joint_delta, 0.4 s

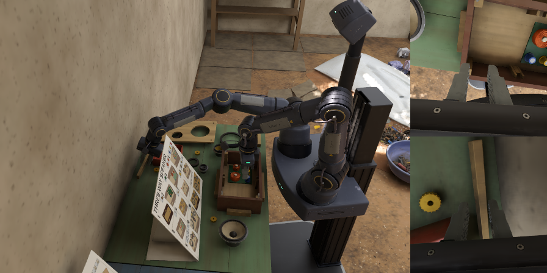R joints 7 80 41 32 -74 66 -49, 756 -184 43, 31 -10 -95, 89 -31 33, 26. L joints -41 17 -19 115 -16 57 24, 358 109 197, 0 0 -100, -14 -99 0, 24. Torso joints 530. Base. Camera 655 1145 1209, -10 -78 -61, -99 13 1

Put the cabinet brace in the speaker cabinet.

R494533496454503488478500 B500500500
